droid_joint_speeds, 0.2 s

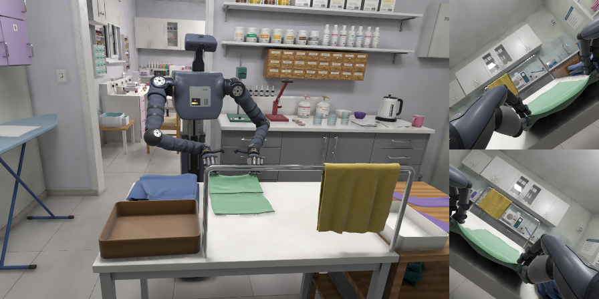R joints 48 12 -115 102 -38 -106 112, 446 18 55, 73 1 -69, 69 -5 73, 0, tips 17 39 124, 22 53 126, 4 53 126, -13 47 122, -28 49 109. L joints -13 44 -27 111 -83 -17 119, 479 198 55, 68 -27 -68, -66 19 -73, 0, tips 15 -35 124, 21 -51 126, 5 -50 125, -13 -47 122, -27 -49 109. Torso joints 741. Base. Camera 1730 -333 614, -91 28 -31, 28 96 4

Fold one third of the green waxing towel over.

[-0.38, -0.01, 0.12, -0.21, -0.44, 0.06, -0.12, 1.00, 0.000, 0.000, 0.000, 0.000, 0.000, 0.000, 0.000, 0.000, 0.000, 0.000, 0.000, 0.000, 0.000, 0.000, 0.000, -0.11, 0.04, -0.14, -0.15, -0.99, -0.25, 0.93, 1.00, 0.000, 0.000, 0.000, 0.000, 0.000, 0.000, 0.000, 0.000, 0.000, 0.000, 0.000, 0.000, 0.000, 0.000, 0.000, -0.004, 0.000, 0.000, 0.00]
